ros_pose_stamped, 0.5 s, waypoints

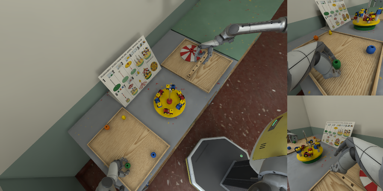R 569 -308 174, -15 64 -75, 89 41 18, 21, tips 14 24 134, 17 77 135, 7 47 80, -11 43 71. L 534 472 29, -23 -38 -90, -84 55 -1, 23, tips 14 -23 134, 16 -78 135, 7 -47 80, -11 -44 71. Base. Camera 340 355 1013, 38 -27 -89, -75 -65 -13
right_pose: {position: {x: 0.5686, y: -0.3084, z: 0.1737}, orientation: {x: -0.478, y: -0.805, z: -0.254, w: 0.242}}
right_gripper: {position: 0.0214}
right_thumb: {thumb_x: 0.0143, thumb_y: 0.0244, thumb_z: 0.1342}
right_index: {index_x: 0.0167, index_y: 0.0772, index_z: 0.1353}
right_middle: {middle_x: 0.0067, middle_y: 0.0469, middle_z: 0.0797}
right_ring: {ring_x: -0.0107, ring_y: 0.0431, ring_z: 0.0713}
left_pose: {position: {x: 0.5339, y: 0.4716, z: 0.0285}, orientation: {x: 0.463, y: -0.857, z: 0.114, w: 0.196}}
left_gripper: {position: 0.0234}
left_thumb: {thumb_x: 0.0140, thumb_y: -0.0227, thumb_z: 0.1341}
left_index: {index_x: 0.0159, index_y: -0.0777, index_z: 0.1353}
left_middle: {middle_x: 0.0070, middle_y: -0.0469, middle_z: 0.0798}
left_ring: {ring_x: -0.0107, ring_y: -0.0435, ring_z: 0.0714}
base: {forward: 0.0000, left: 0.0000, turn_left: 0.000}

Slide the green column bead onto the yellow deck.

right_gripper: {position: 0.0215}
right_thumb: {thumb_x: 0.0138, thumb_y: 0.0240, thumb_z: 0.1342}
right_index: {index_x: 0.0167, index_y: 0.0771, index_z: 0.1357}
right_middle: {middle_x: 0.0072, middle_y: 0.0471, middle_z: 0.0794}
right_ring: {ring_x: -0.0105, ring_y: 0.0431, ring_z: 0.0705}
left_pose: {position: {x: 0.5340, y: 0.4716, z: 0.0289}, orientation: {x: 0.466, y: -0.855, z: 0.115, w: 0.196}}
left_gripper: {position: 0.0010}
left_thumb: {thumb_x: 0.0147, thumb_y: -0.0309, thumb_z: 0.1332}
left_index: {index_x: 0.0162, index_y: -0.0676, index_z: 0.1346}
left_middle: {middle_x: 0.0070, middle_y: -0.0470, middle_z: 0.0799}
left_ring: {ring_x: -0.0107, ring_y: -0.0435, ring_z: 0.0704}
